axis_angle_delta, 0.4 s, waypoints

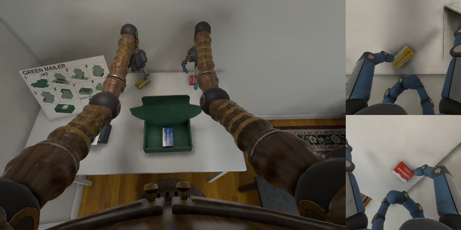R 850 -191 92, 0 0 -100, 99 -13 0, 107, tips 0 -152 151, 52 0 179, 0 -25 113, -52 0 179. L 850 164 94, 0 0 -100, -68 74 0, 106, tips 0 151 152, 47 0 179, 0 25 113, -47 0 179. Base. Camera 105 -3 899, 48 -3 -88, -6 -100 0

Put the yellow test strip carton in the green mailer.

right position: 0.1 0.0 -0.8; rotation: 0.56 -0.76 0.32 0.5; gripper: 10.7; thumb: 0.0 0.0 0.0; index: 0.0 0.0 0.0; middle: 0.0 0.0 0.0; ring: 0.0 0.0 0.0
left position: 0.0 -0.2 -0.8; rotation: 0.29 -0.96 -0.05 0.2; gripper: 10.7; index: 0.1 0.0 0.1; middle: 0.0 -0.1 0.0; ring: 0.0 0.0 0.0
base: 0.0 0.0 0.0
